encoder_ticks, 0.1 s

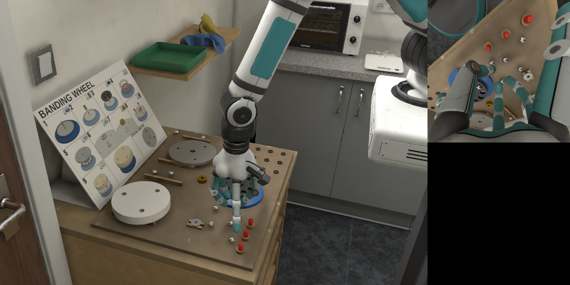R joints -30 39 119 -1 23 28, 446 220 931, 0 -1 -100, 100 5 0, 27, tips 0 -21 147, 112 -36 129, 12 18 147, -13 17 146, -112 -37 129. Torso joints 823. Base. Camera 231 990 1562, 28 -81 -51, -94 -34 2
1709,2486,3400,2035,2306,2366,27,0,-21,147,112,-36,129,12,18,147,-13,17,146,-112,-37,129,823,0,0,2048

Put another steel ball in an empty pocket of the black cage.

1698,2499,3390,2055,2302,2455,27,0,-21,147,113,-37,130,12,18,147,-13,18,146,-113,-37,129,823,0,0,2048
